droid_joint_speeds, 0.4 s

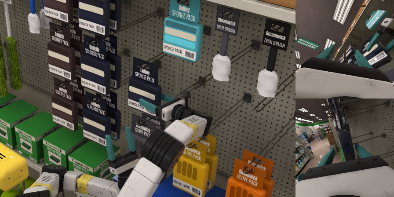R joints -2 32 13 84 79 68 67, 658 174 1292, 5 100 -5, 100 -5 0, 78. L joints 53 106 77 124 74 100 24, 481 170 1207, 4 32 95, 99 -13 0, 80. Camera -566 -950 2274, 63 59 -51, 70 -72 3

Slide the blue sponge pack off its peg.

[0.00, 0.00, 0.00, 0.00, 0.00, 0.00, 0.00, 0.78, 0.00, 0.00, 0.00, 0.00, 0.00, 0.00, 0.00, 0.27]
